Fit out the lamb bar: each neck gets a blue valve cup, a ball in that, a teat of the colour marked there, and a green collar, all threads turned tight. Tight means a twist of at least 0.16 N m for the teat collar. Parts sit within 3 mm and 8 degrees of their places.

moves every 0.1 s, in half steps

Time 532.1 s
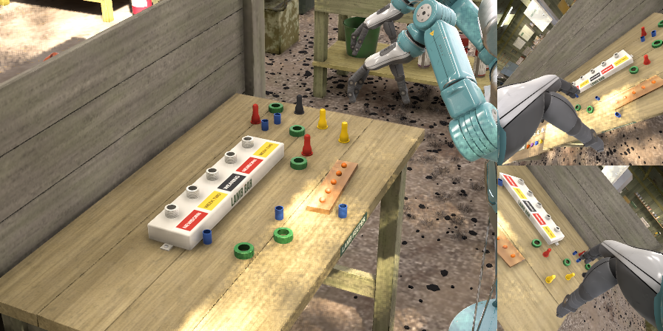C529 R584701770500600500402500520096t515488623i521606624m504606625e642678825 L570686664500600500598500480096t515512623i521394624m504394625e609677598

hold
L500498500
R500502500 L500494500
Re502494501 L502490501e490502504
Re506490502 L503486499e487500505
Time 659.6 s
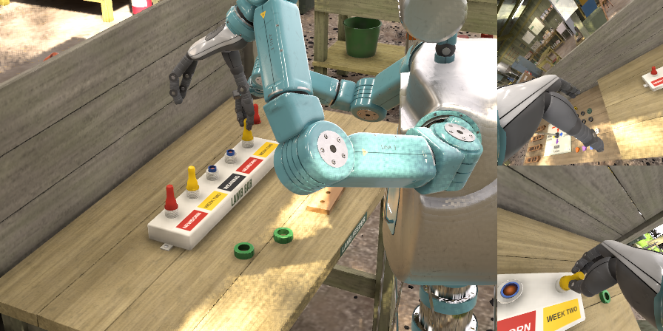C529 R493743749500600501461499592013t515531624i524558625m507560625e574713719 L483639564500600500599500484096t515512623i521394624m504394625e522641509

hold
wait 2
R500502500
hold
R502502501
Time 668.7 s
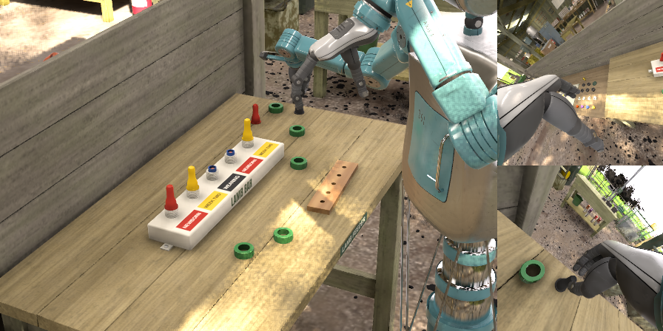C529 R534754826500600500546500589019t515529624i524563626m507564625e584710764 L533639562500600500597500525096t515512623i521394624m504394625e591641528

R500536500t500500501i500498500m500499500
R500528500t500503500i500497500m500496500
R500516500t500504500m500495500
Rt500506500m500495500
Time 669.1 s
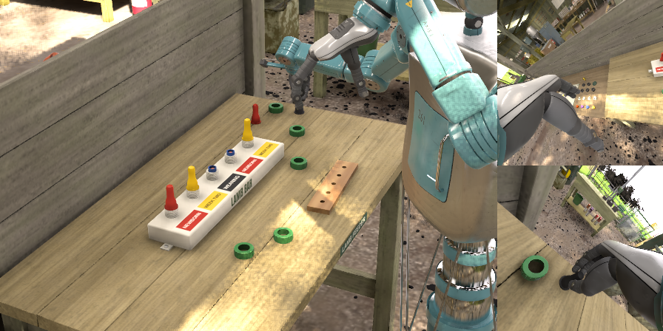C529 R534759826500600500546500589015t515531625i524561626m507561625e583711762 L533639562500600500597500525096t515512623i521394624m504394625e591641528

R500502500t500502500m500500499
Rt500502500i500499500
Ri500498500m500499500
hold
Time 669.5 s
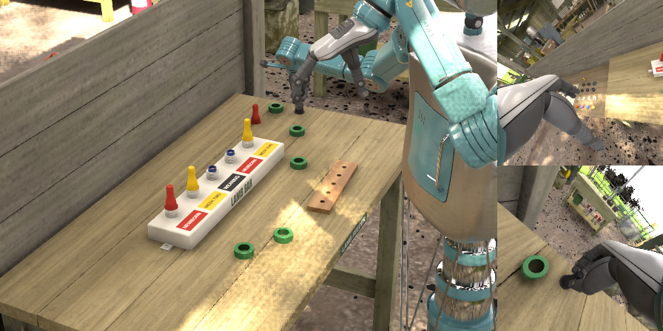C529 R534759826500600500546500589013t515532625i524560626m507561625e583711762 L533639562500600500597500525096t515512623i521394624m504394625e591641528

hold
Rt500502499
hold
R500498500
R500488500
R498472499500498500500
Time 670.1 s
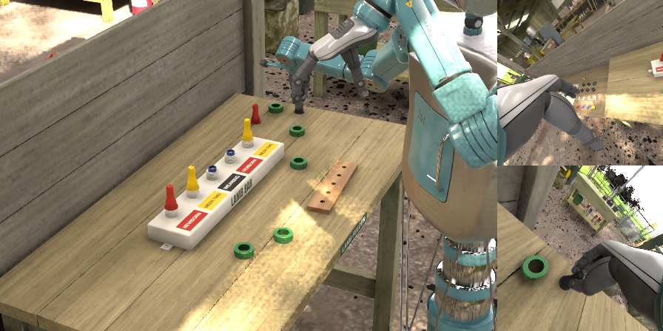C529 R534759826500600500546500589013t515532624i524559626m507561626e583711762 L533639562500600500597500525096t515512623i521394624m504394625e591641528

R496444494500496500500
R492422483500492500500
R482416462500482500500e516486513
R470422442500474500500
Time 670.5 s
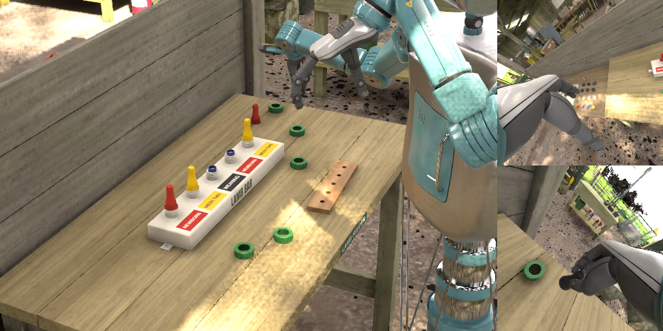C529 R531744822499600500539500592013t515532624i524559626m507561626e586709765 L533639562500600500597500525096t515512623i521394624m504394625e591641528

R462440425501468498500
R455460411499466497500
R452474403498466499500
R450480403497466501500
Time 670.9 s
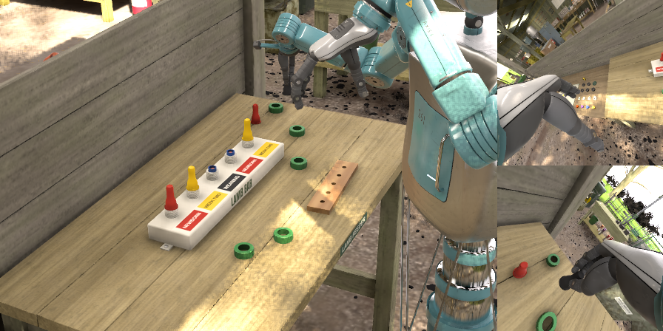C529 R522734804500600501516499599013t515532624i524559626m507561626e586710764 L533639562500600500597500525096t515512623i521394624m504394625e591641528

R448482402498466499500
R448482402500466500500e476500494
R448482402499466502500e474490500
R449482400497466501500e472476510
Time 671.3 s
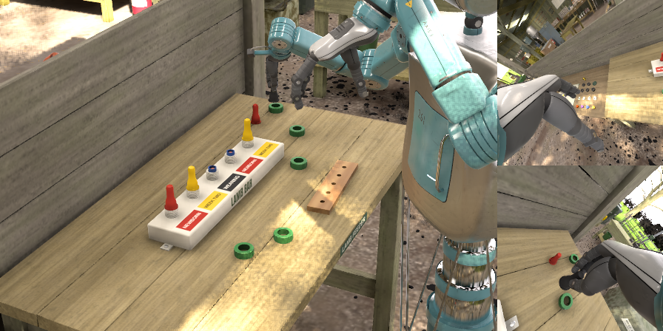C529 R511730783500600501491499600013t515532624i524559626m507561626e581710763 L533639562500600500597500525096t515512623i521394624m504394625e591641528

R451480401498464499500e464466513
R450480403498464499500e457468508
R448480402497466501500e451474497
R448480402497466501500e445482485
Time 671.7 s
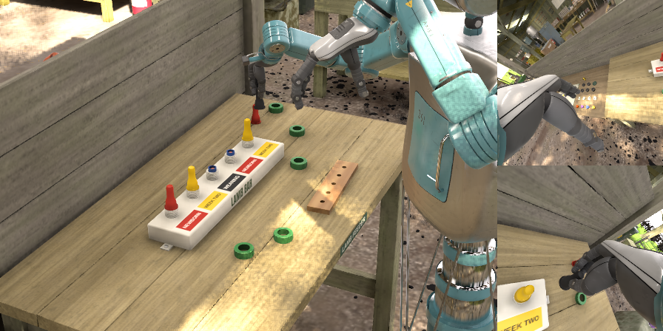C529 R501726762500600501466499594013t515532624i524559626m507561626e572704764 L533639562500600500597500525096t515512623i521394624m504394625e591641528

R448480402497466501500e443488476
R448480402497466501500e442496467
R448480402499466502500e441500460
R448482402500466500500
